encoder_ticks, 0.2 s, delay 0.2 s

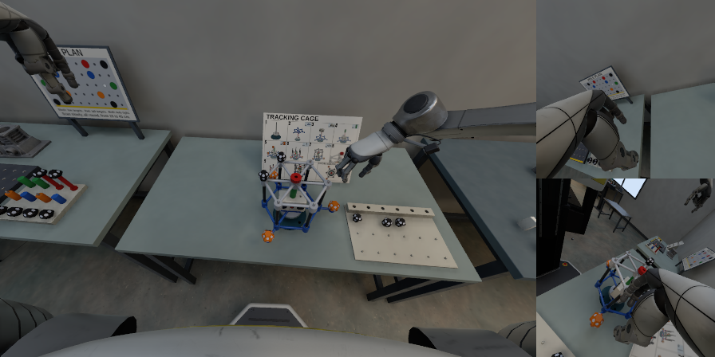R joints 91 76 -115 99 -31 49 83, 531 -259 1032, 1 0 -100, -17 99 0, 43, tips 14 21 134, 25 81 135, 6 80 135, -11 44 71. L joints 88 104 -60 134 85 -91 81, 502 417 1312, 0 0 -100, -87 -49 0, 35, tips 13 -16 134, 16 -87 136, 7 -47 80, -11 -43 71. Torso joints 791. Base. Camera 132 2 1485, 64 2 -77, 3 -100 0
3080,2917,734,3173,1693,2605,2993,43,14,21,134,25,81,135,6,80,135,-11,44,71,3052,3228,1370,3578,3010,1012,2971,35,13,-16,134,16,-87,136,7,-47,80,-11,-43,71,791,0,0,2048

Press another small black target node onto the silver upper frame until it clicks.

2971,2983,730,3176,1708,2536,2936,43,14,21,134,25,80,135,7,80,135,-11,43,70,3052,3227,1370,3577,3009,1011,2972,35,13,-15,134,16,-87,136,7,-47,80,-11,-44,71,791,0,0,2048
